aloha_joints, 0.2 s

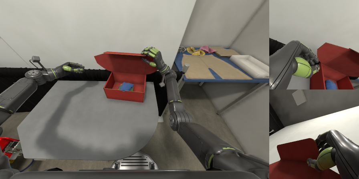R joints 44 0 4 58 126 -72 -107, 618 -52 1091, 46 89 8, -24 4 97, 28, tips 15 25 124, 21 68 124, 4 69 126, -13 69 122, -28 71 109. L joints 50 63 -47 69 143 -43 5, 604 349 1011, 18 -95 -27, -98 -19 1, 3, tips 15 -38 124, 21 -57 125, 4 -56 125, -12 -57 121, -28 -59 109. Torso joints 394. Base. Head 0 48. Camera 102 2 1361, 67 0 -74, 0 -100 0
[0.874, 1.097, -0.822, 1.206, 2.503, -0.745, 0.080, 0.04, 0.015, -0.038, 0.124, 0.021, -0.057, 0.125, 0.004, -0.056, 0.125, -0.012, -0.057, 0.121, -0.028, -0.059, 0.109, 0.768, 0.000, 0.067, 1.015, 2.201, -1.257, -1.862, 0.29, 0.015, 0.025, 0.124, 0.021, 0.068, 0.124, 0.004, 0.069, 0.126, -0.013, 0.069, 0.122, -0.028, 0.071, 0.109, 0.394, 0.000, 0.000, 0.000, -0.001, 0.837]

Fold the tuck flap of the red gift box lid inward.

[0.873, 1.098, -0.822, 1.206, 2.504, -0.746, 0.079, 0.04, 0.015, -0.037, 0.124, 0.021, -0.056, 0.125, 0.004, -0.056, 0.125, -0.012, -0.058, 0.121, -0.028, -0.059, 0.109, 0.739, 0.013, 0.064, 1.090, 2.189, -1.181, -1.753, 0.37, 0.015, 0.022, 0.125, 0.022, 0.073, 0.125, 0.004, 0.073, 0.126, -0.013, 0.073, 0.122, -0.027, 0.075, 0.109, 0.394, 0.000, 0.000, 0.000, -0.001, 0.837]
